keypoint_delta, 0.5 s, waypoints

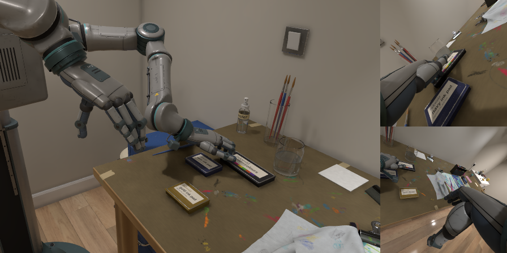R -124 243 465, 0 100 0, 98 0 -19, 93, tips 15 -10 122, 21 103 119, 4 105 123, -13 105 119, -28 101 98. L 102 463 734, 30 95 6, -94 31 -16, 0, tips 65 -96 79, 23 -88 110, 5 -96 116, -13 -87 110, -33 -77 96. Camera 469, 2 42 91, 100 -6 0

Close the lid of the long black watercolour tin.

R503501500500500500500500500 L477396513489503497490505497t500499500i500500500m500504500r500499500l500500500
